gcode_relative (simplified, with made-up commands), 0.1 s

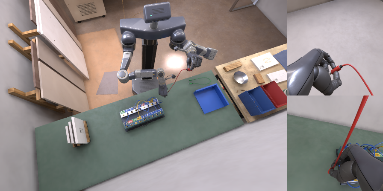R 490 105 1013, 2 33 -94, 99 -12 -2, 0, tips 15 35 125, 16 54 126, 7 44 70, -10 40 62, -22 39 56. L 504 178 1432, 94 -19 -30, -30 -1 -95, 1, tips 20 -35 106, 19 -56 107, 7 -45 63, -10 -43 56, -22 -42 51. Base. Camera 898 -150 2131, -35 4 -94, 7 100 1

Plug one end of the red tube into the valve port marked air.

T1 G91 G1 X4.6 Y-7.2 Z8.7
T2 G91 G1 X7.6 Y-9.9 Z3.1 A0.0 B0.0 C0.0 S0.0
